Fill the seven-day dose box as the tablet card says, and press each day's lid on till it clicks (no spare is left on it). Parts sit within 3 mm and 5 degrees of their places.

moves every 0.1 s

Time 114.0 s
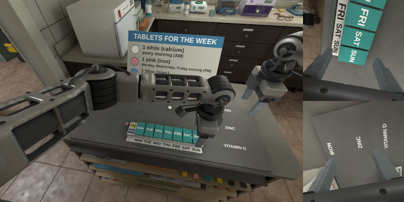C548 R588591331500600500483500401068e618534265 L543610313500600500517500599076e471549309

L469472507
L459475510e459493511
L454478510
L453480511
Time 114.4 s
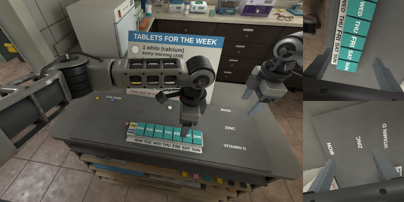C548 R588591331500600500483500401068e618534265 L527599317500600500517500599076e454546314

L454481511
L462485508
L473489506
L486494503
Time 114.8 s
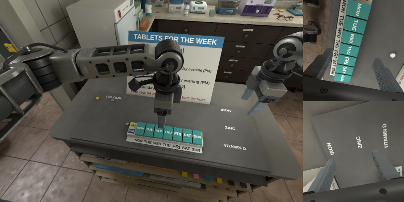C548 R588591331500600500483500401068e618534265 L510592321500600500517500599076e439542315

hold
hold
hold
hold
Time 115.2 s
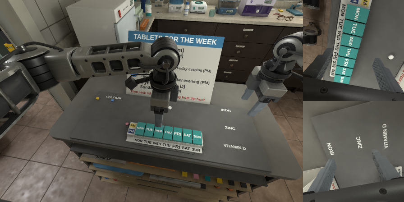C548 R588591331500600500483500401068e618534265 L509591321500600500517500599076e438542314

hold
hold
hold
hold
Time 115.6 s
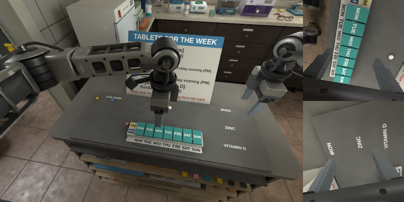C548 R588591331500600500483500401068e618534265 L509591321500600500517500599076e438542314

hold
hold
hold
hold
